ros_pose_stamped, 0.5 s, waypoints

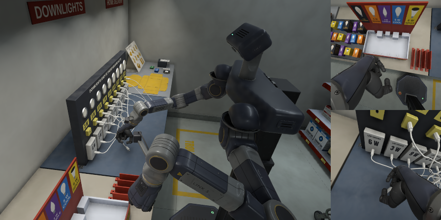R 561 -94 69, -16 31 -94, 93 -27 -25, 11, tips 18 29 107, 17 65 108, 6 44 74, -10 40 66, -21 39 59. L 355 385 300, -27 -51 -82, -69 -49 53, 11, tips 18 -29 106, 18 -66 107, 6 -44 74, -10 -40 66, -21 -39 60. Base. Camera 312 802 850, 4 -86 -50, -99 -9 8
right_pose: {position: {x: 0.5605, y: -0.0938, z: 0.0695}, orientation: {x: -0.797, y: -0.578, z: -0.027, w: 0.173}}
right_gripper: {position: 0.0106}
right_thumb: {thumb_x: 0.0178, thumb_y: 0.0289, thumb_z: 0.1068}
right_index: {index_x: 0.0175, index_y: 0.0654, index_z: 0.1080}
right_middle: {middle_x: 0.0061, middle_y: 0.0437, middle_z: 0.0742}
right_ring: {ring_x: -0.0099, ring_y: 0.0403, ring_z: 0.0661}
right_little: {little_x: -0.0211, little_y: 0.0394, little_z: 0.0595}
left_pose: {position: {x: 0.3553, y: 0.3846, z: 0.3002}, orientation: {x: 0.862, y: -0.407, z: -0.016, w: 0.302}}
left_gripper: {position: 0.0110}
left_thumb: {thumb_x: 0.0179, thumb_y: -0.0288, thumb_z: 0.1060}
left_index: {index_x: 0.0177, index_y: -0.0656, index_z: 0.1075}
left_middle: {middle_x: 0.0065, middle_y: -0.0439, middle_z: 0.0743}
left_ring: {ring_x: -0.0096, ring_y: -0.0400, ring_z: 0.0659}
left_little: {little_x: -0.0214, little_y: -0.0392, little_z: 0.0599}
base: {forward: 0.0000, left: 0.0000, turn_left: 0.000}

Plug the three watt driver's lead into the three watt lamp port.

right_pose: {position: {x: 0.5720, y: -0.1188, z: 0.0723}, orientation: {x: -0.599, y: -0.792, z: -0.018, w: 0.118}}
right_gripper: {position: 0.0105}
right_thumb: {thumb_x: 0.0178, thumb_y: 0.0286, thumb_z: 0.1067}
right_index: {index_x: 0.0173, index_y: 0.0657, index_z: 0.1079}
right_middle: {middle_x: 0.0060, middle_y: 0.0439, middle_z: 0.0738}
right_ring: {ring_x: -0.0099, ring_y: 0.0404, ring_z: 0.0658}
right_little: {little_x: -0.0208, little_y: 0.0395, little_z: 0.0595}
left_pose: {position: {x: 0.3553, y: 0.3843, z: 0.3006}, orientation: {x: 0.862, y: -0.407, z: -0.016, w: 0.302}}
left_gripper: {position: 0.0111}
left_thumb: {thumb_x: 0.0182, thumb_y: -0.0286, thumb_z: 0.1063}
left_index: {index_x: 0.0172, index_y: -0.0658, index_z: 0.1078}
left_middle: {middle_x: 0.0066, middle_y: -0.0439, middle_z: 0.0738}
left_ring: {ring_x: -0.0097, ring_y: -0.0406, ring_z: 0.0664}
left_little: {little_x: -0.0212, little_y: -0.0392, little_z: 0.0600}
base: {forward: 0.0002, left: 0.0000, turn_left: 0.000}
